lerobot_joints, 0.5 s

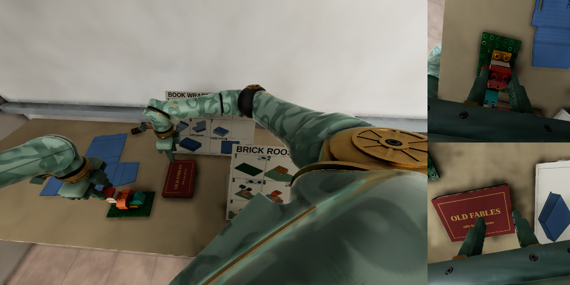R joints 79 32 -85 89 -137 102 -25, 515 -160 113, 0 1 -100, 77 -64 -1, 42. L joints 101 20 -113 86 117 -81 138, 513 92 133, 1 0 -100, 76 -65 1, 30. Torso joints 320. Base. Head -41 49. Camera 132 -52 594, 50 -44 -75, -66 -75 0
{"right_j1.pos": 79.5, "right_j2.pos": 32.4, "right_j3.pos": -84.9, "right_j4.pos": 88.9, "right_j5.pos": -136.7, "right_j6.pos": 102.3, "right_j7.pos": -25.4, "right_grip.pos": 38, "left_j1.pos": 100.7, "left_j2.pos": 20.1, "left_j3.pos": -112.7, "left_j4.pos": 86.3, "left_j5.pos": 117.3, "left_j6.pos": -80.9, "left_j7.pos": 137.8, "left_grip.pos": 28, "t1.pos": 320.3, "forward.pos": 0.0, "left.pos": 0.0, "turn_left.pos": 0.0, "pan.pos": -41.3, "tilt.pos": 48.6}

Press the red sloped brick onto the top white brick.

{"right_j1.pos": 79.5, "right_j2.pos": 32.3, "right_j3.pos": -84.9, "right_j4.pos": 88.6, "right_j5.pos": -136.7, "right_j6.pos": 102.3, "right_j7.pos": -25.5, "right_grip.pos": 38, "left_j1.pos": 99.6, "left_j2.pos": 19.7, "left_j3.pos": -112.8, "left_j4.pos": 85.3, "left_j5.pos": 116.5, "left_j6.pos": -80.3, "left_j7.pos": 137.2, "left_grip.pos": 0, "t1.pos": 320.2, "forward.pos": -0.1, "left.pos": 0.0, "turn_left.pos": 0.0, "pan.pos": -41.3, "tilt.pos": 48.7}
